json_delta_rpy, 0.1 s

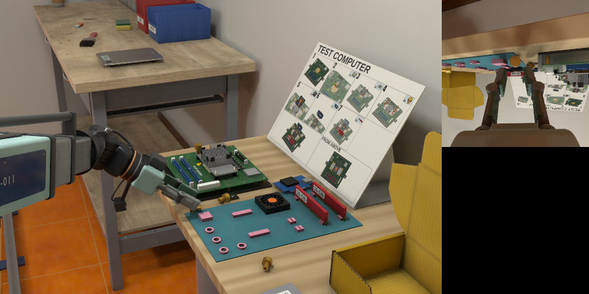R 530 432 36, 79 -19 -59, 23 97 0, 31. Base. Camera 205 -542 628, 34 84 -42, 93 -38 -1

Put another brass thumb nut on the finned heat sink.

{"arm": {"position": {"x": 0.1, "y": 0.2, "z": -3.9}, "rotation": {"roll": 0.0, "pitch": 0.0, "yaw": 0.3}}}
